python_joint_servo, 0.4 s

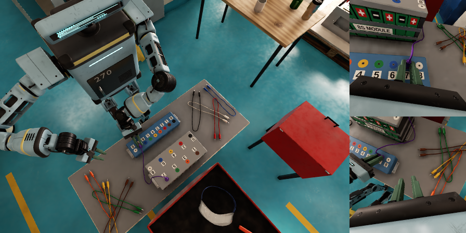R joints 59 80 -66 133 67 -57 17, 367 -292 185, 37 28 -89, 61 -79 0, 19. L joints 88 -12 -128 94 -155 79 -54, 400 -107 67, 76 -13 -63, -16 -99 0, 11. Torso joints 513. Base. Camera 734 -132 1149, -29 26 -92, 63 77 2
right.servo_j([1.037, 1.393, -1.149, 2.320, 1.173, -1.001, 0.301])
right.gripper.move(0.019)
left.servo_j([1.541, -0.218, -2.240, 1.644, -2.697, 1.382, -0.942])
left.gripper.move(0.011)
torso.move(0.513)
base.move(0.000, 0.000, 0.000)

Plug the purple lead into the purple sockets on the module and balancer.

right.servo_j([1.039, 1.394, -1.148, 2.320, 1.175, -1.002, 0.300])
left.servo_j([1.538, -0.214, -2.234, 1.640, -2.683, 1.366, -0.958])
left.gripper.move(0.000)
